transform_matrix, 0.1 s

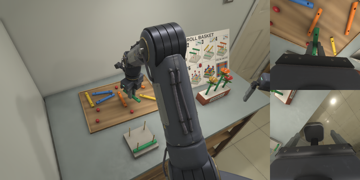R 441 -58 1049, 0 0 -100, 0 -100 0, 110. L 434 479 909, 0 0 -100, 90 -44 0, 15. Base. Camera -128 320 1557, 67 17 -72, 28 -96 4
right matrix: 1.000 0.000 -0.003 0.441 0.000 -1.000 -0.002 -0.058 -0.003 0.002 -1.000 1.049; gripper: 0.110
left matrix: 0.439 0.898 0.000 0.434 0.898 -0.439 0.005 0.479 0.004 -0.002 -1.000 0.909; gripper: 0.015
base: 0.000 0.000 0.000

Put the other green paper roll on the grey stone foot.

right matrix: 1.000 0.000 -0.001 0.442 0.000 -1.000 0.000 -0.058 -0.001 0.000 -1.000 1.049
left matrix: 0.285 0.959 -0.002 0.413 0.959 -0.285 0.004 0.469 0.003 -0.003 -1.000 0.920; gripper: 0.012
